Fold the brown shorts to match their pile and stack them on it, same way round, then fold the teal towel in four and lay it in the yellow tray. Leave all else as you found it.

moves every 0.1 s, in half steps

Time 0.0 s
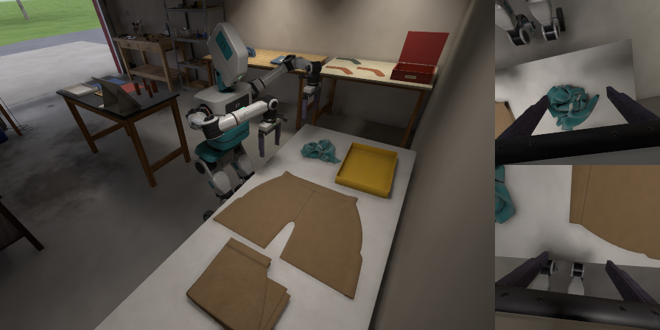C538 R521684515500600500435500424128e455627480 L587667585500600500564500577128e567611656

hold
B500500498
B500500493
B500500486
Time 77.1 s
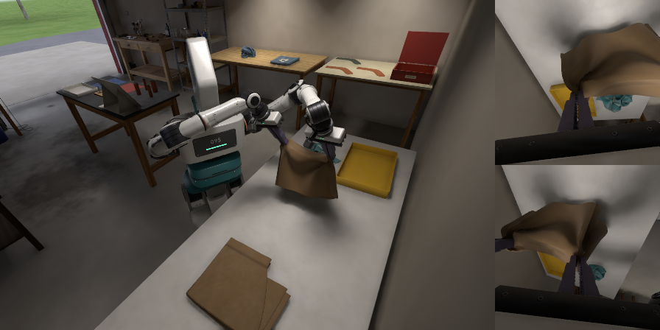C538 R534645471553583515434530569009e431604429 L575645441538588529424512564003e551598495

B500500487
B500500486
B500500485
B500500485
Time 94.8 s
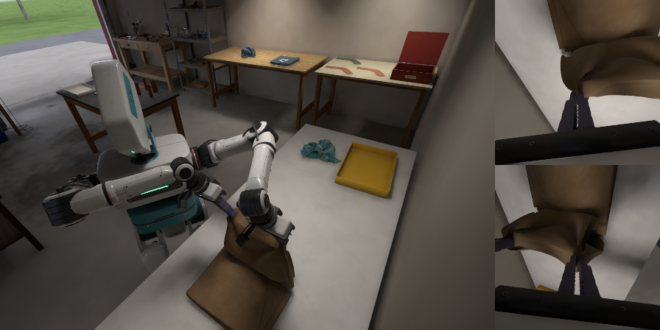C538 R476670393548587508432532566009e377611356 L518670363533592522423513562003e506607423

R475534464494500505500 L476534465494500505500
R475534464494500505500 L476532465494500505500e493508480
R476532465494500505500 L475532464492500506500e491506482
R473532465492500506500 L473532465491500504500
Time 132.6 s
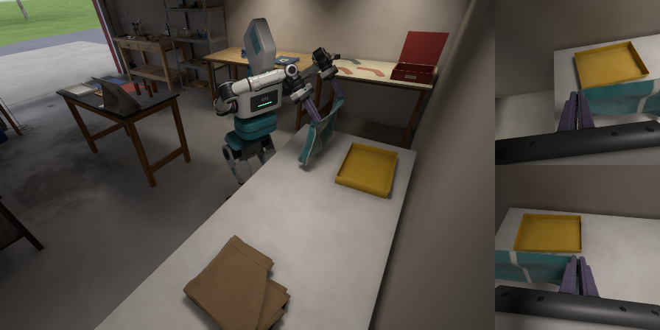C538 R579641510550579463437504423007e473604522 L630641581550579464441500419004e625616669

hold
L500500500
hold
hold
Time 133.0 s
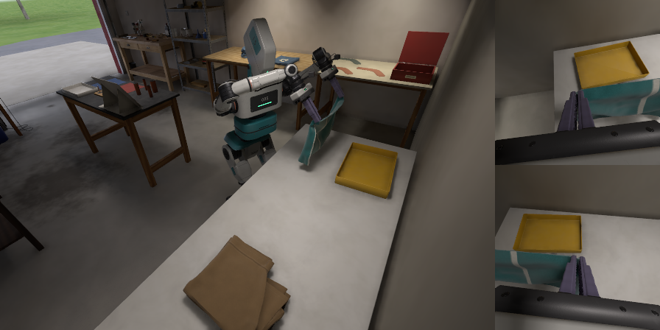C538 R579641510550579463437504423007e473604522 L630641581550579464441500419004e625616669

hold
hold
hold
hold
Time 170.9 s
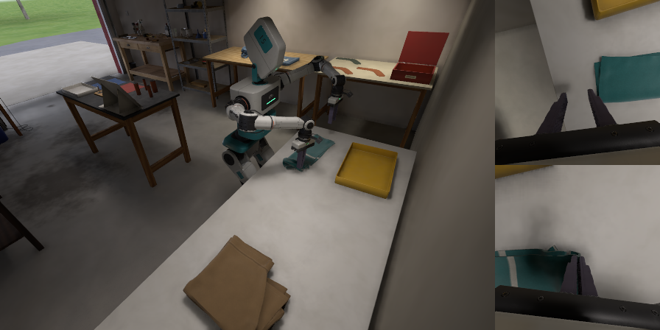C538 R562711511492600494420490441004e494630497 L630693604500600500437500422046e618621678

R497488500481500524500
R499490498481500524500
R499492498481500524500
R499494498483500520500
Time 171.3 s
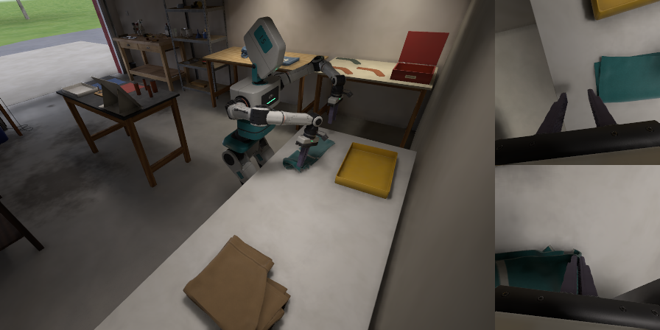C538 R561709511474595481423468444004e507627503 L630693604500600500437500422046e618621678

R499494498486500518500
R498496497490500513500
R499500498493500508500
hold
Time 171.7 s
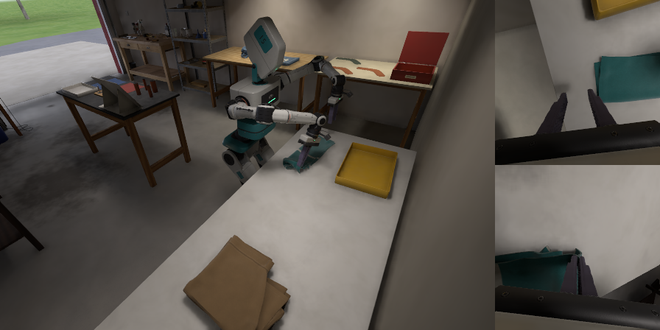C538 R561709510466591476426458447004e514627507 L630693604500600500437500422046e618621678

hold
R500500500498500501500
hold
hold
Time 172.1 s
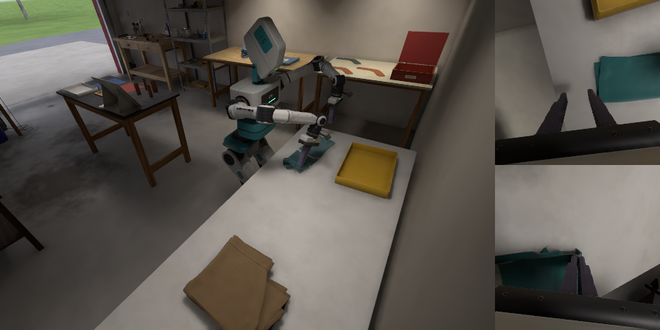C538 R561709510466591475426458447004e515627507 L630693604500600500437500422046e618621678

R498500497496498505500
R497498492493496510500
R495496486486492515500
R492496483482490519500
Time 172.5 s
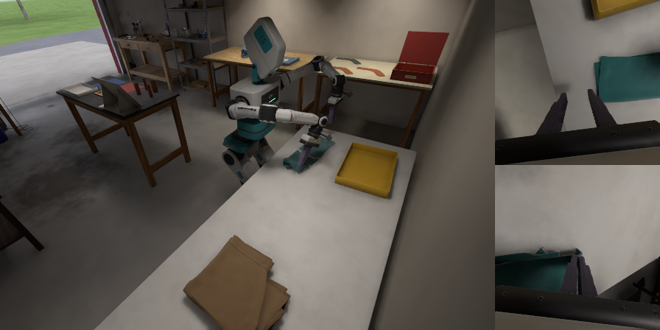C538 R560708508460586467433448447004e518627509 L630693604500600500437500422046e618621678

R494498485481490522500
R496496485481490522500
R497496490480490523500
R497498492481490522500
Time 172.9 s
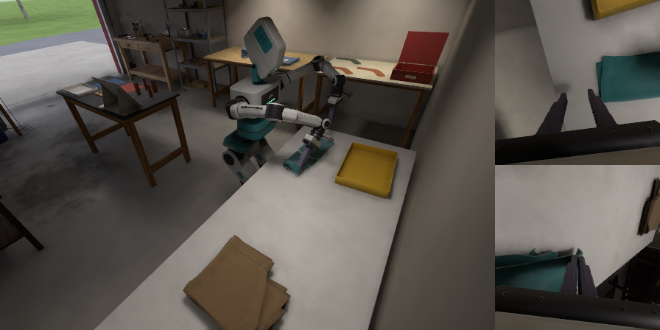C538 R559708506449572453447431451004e526629516 L630693604500600500437500422046e618621678

R500510493485488516500
R501520494489486508500
R503526500497488502500
R504526505505492496500e498502497
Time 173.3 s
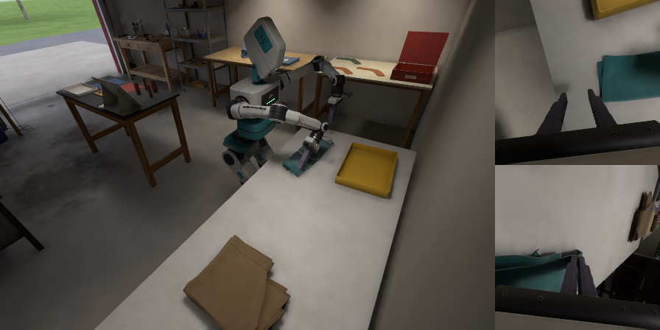C538 R560712505450567445454426451004e531632519 L630693604500600500437500422046e618621678

R504522505511496492500e488496487
R505518506516498488500e479494478
R505512506514500489500
R502508503510500493500
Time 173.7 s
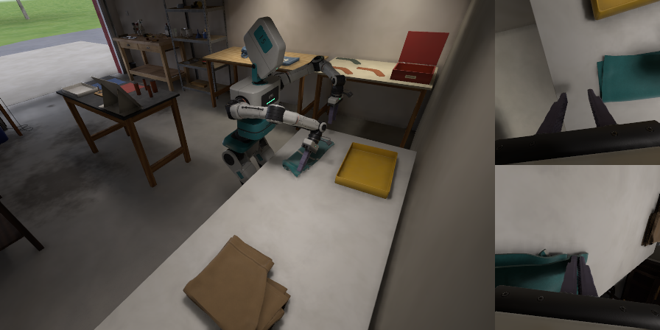C538 R560715506456575451449434444004e527631516 L630693604500600500437500422046e618621678

R501504502
R501500502502500499500
hold
hold
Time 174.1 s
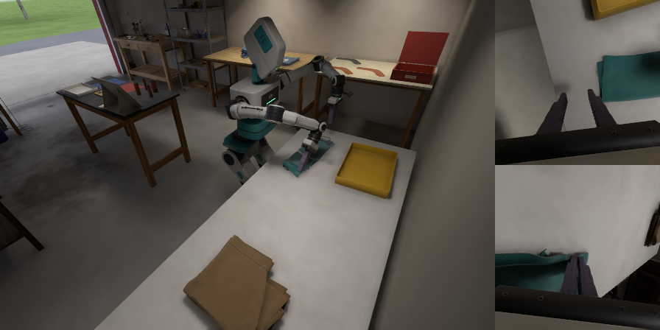C538 R561715507457576452449435443004e527631515 L630693604500600500437500422046e618621678

R494492492500500500526
R489486486
R490490490
R496496495
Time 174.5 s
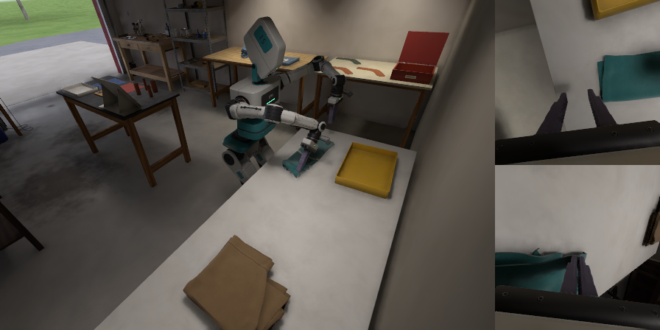C538 R559714505457576452449435444013e525630514 L630693604500600500437500422046e618621678

hold
hold
hold
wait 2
R501492502505500496500
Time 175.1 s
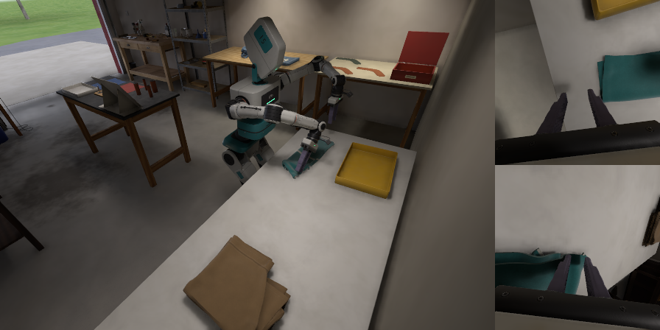C538 R559713505457577452449436443030e524630513 L630693604500600500437500422046e618621678

R504484502510498493500
R508474504515496486500
R512472506520496483500
R516478508524496482500
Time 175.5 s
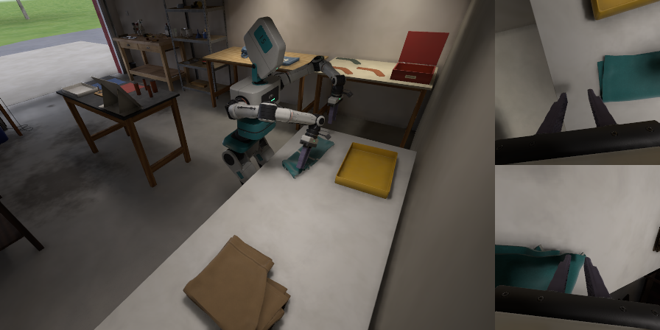C538 R561708506467586461444449435030e517626509 L630693604500600500437500422046e618621678

R519492508526494481500
R520500507526494481500
R524502509526496481500
R530504510526496481500
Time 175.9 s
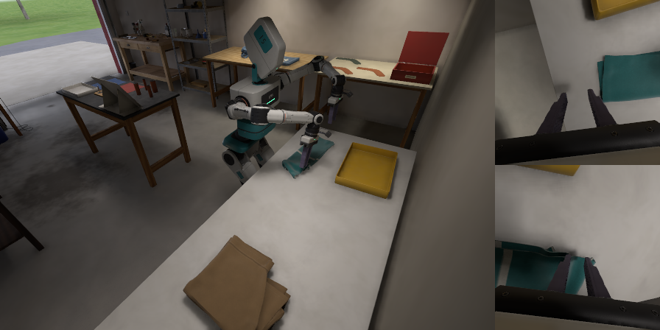C538 R566707507482596478441472425030e508626504 L630693604500600500437500422046e618621678

R533504510524496482500
R532502509522496483500
R529500508519496486500
R522500506513496490500
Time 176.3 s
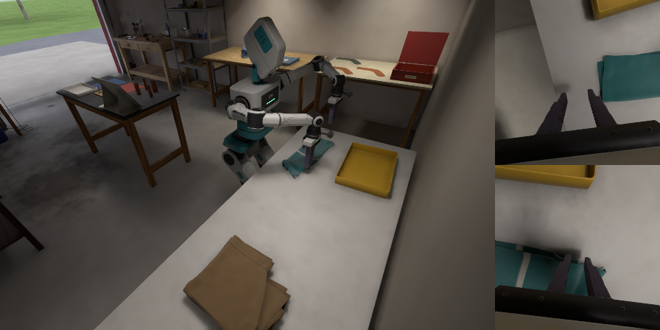C538 R573708509495600493441491420030e504629500 L630693604500600500437500422046e618621678

R514500505510498493500
R507500502
hold
hold
hold
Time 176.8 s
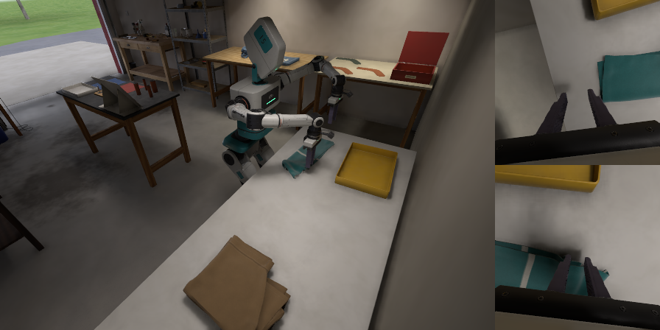C538 R574708509497600496441495419030e503630500 L630693604500600500437500422046e618621678

R505504504500500500470
R509508508500502497500
R512512513501506494500e504498502
R515516516500506493500
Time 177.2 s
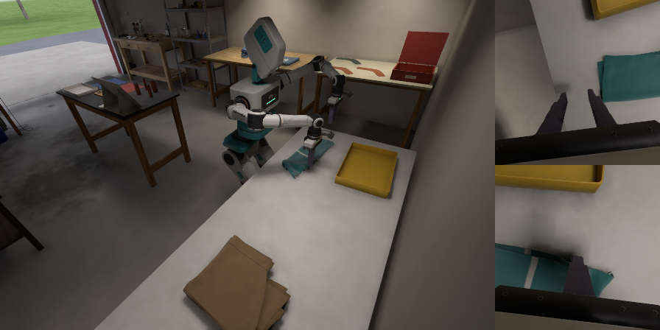C538 R577710512500600496439497421000e504630500 L630693604500600500437500422046e618621678

R516522515500506490500
R511528512500508490500
R505524504500506493500
R501520502
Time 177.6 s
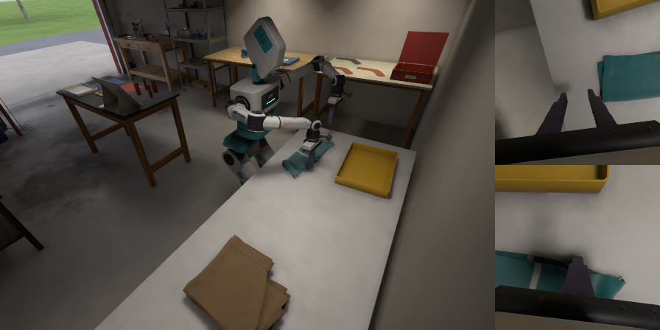C538 R579715513505600495435500424000e504632500 L630693604500600500437500422046e618621678

R498516501
R498512501
R500506500
hold
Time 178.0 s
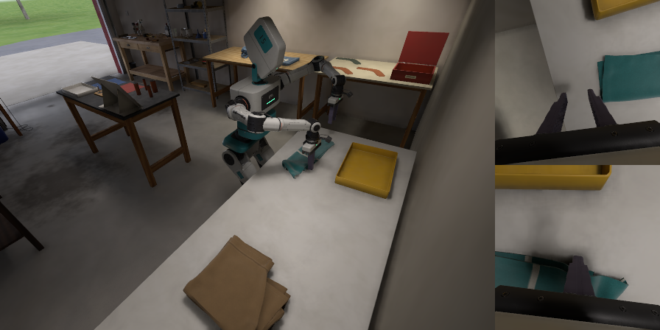C538 R578717514505600495435500424000e504634499 L630693604500600500437500422046e618621678

hold
R494500505
R489502508
R491506504
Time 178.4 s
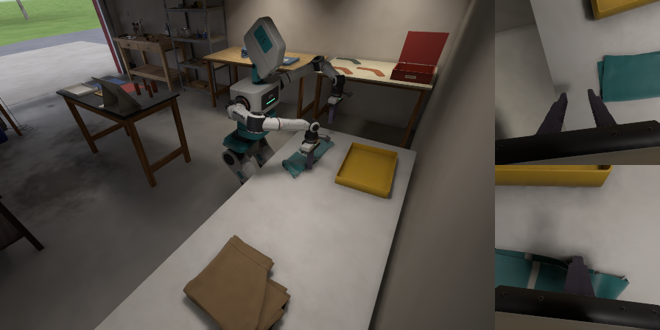C538 R577718515505600495435500424000e503634499 L630693604500600500437500422046e618621678

R497508500
R500506500
hold
hold
R496504495
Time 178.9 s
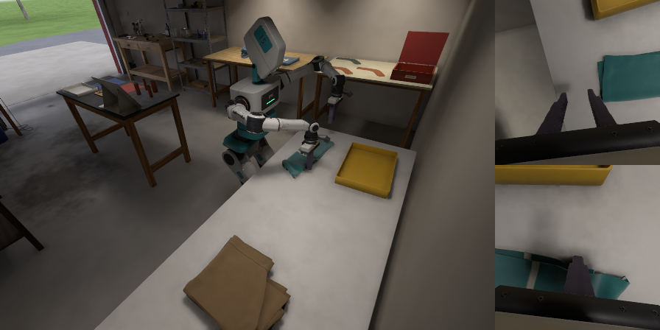C538 R577718515505600495435500424000e503634499 L630693604500600500437500422046e618621678

R496504491
R492504483
R489504478
R485504476
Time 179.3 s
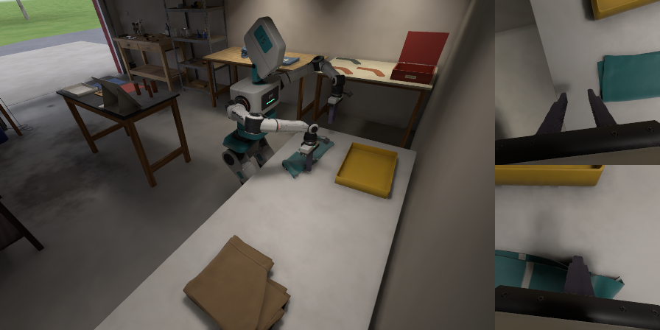C538 R575718511506600495435500424000e500634498 L630693604500600500437500422046e618621678

R485504476
R485504476
R485504476
R482504476
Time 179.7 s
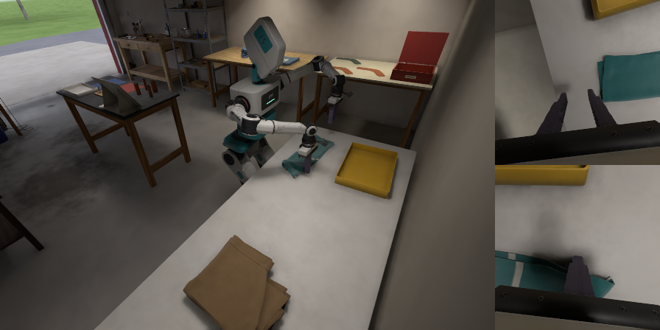C538 R572718507506600496435500424000e497635497 L630693604500600500437500422046e618621678

R483504478
R484504479
R485504484
R489504488
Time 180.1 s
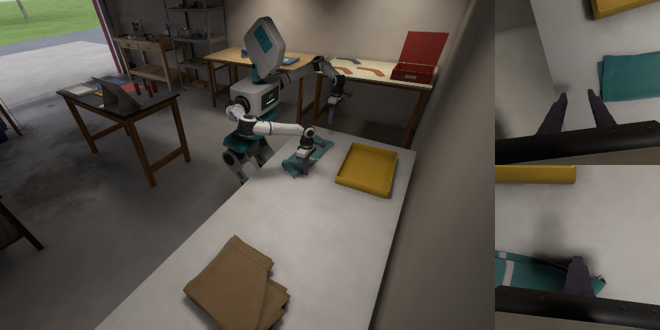C538 R569718503506600495435500424000e493635496 L630693604500600500437500422046e618621678

R491504492
hold
hold
R499504498
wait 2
R496504495
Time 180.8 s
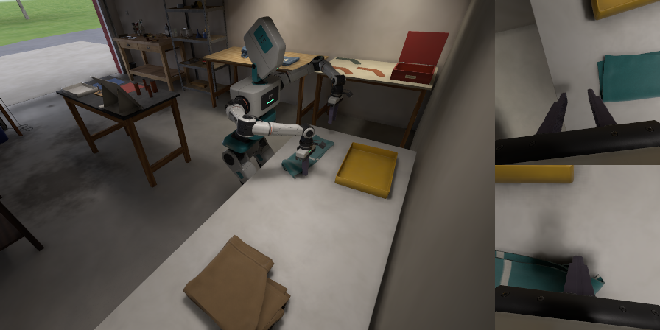C538 R568718503506600495435500424000e492635495 L630693604500600500437500422046e618621678

R493504490
R488504484
R484504479e486494498
R482504479
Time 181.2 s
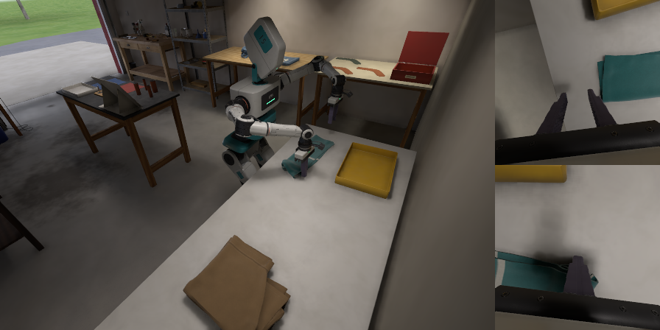C538 R566718499506600495435500424000e490635495 L630693604500600500437500422046e618621678

R482504479
R482504479
R483504478
R483504478
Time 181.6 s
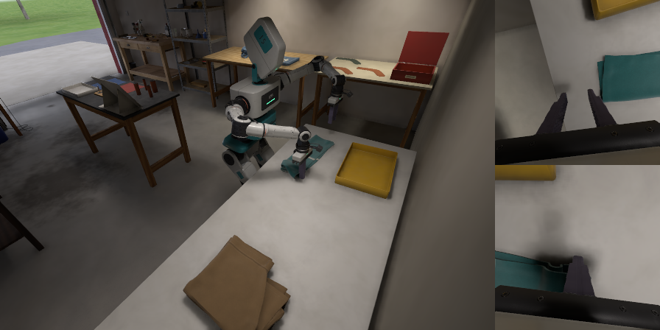C538 R563718495506600496436500424000e486635494 L630693604500600500437500422046e618621678

R482504479
R480504480
R480504480
R484504482
